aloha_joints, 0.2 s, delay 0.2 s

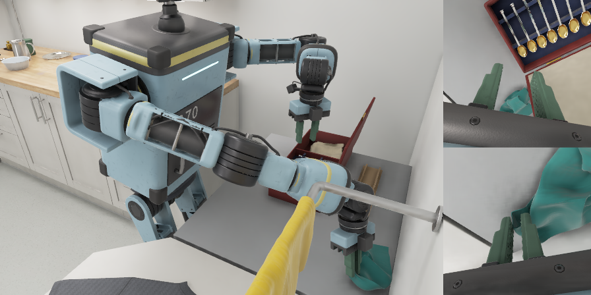R joints 88 -5 -120 42 87 -63 81, 582 -56 39, 20 -19 -96, 44 89 -8, 12. L joints 95 48 -84 124 90 -94 34, 355 186 249, -1 0 -100, 68 74 -1, 37. Torso joints 511. Base. Camera 608 -719 750, -45 74 -50, 86 51 -2
[1.656, 0.830, -1.471, 2.167, 1.565, -1.639, 0.594, 0.34, 1.538, -0.089, -2.102, 0.740, 1.515, -1.108, 1.413, 0.11, 0.511, 0.000, 0.000, 0.000]

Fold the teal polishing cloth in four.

[1.656, 0.830, -1.471, 2.167, 1.565, -1.639, 0.594, 0.34, 1.542, -0.085, -2.100, 0.748, 1.515, -1.110, 1.415, 0.11, 0.511, 0.000, 0.000, 0.000]
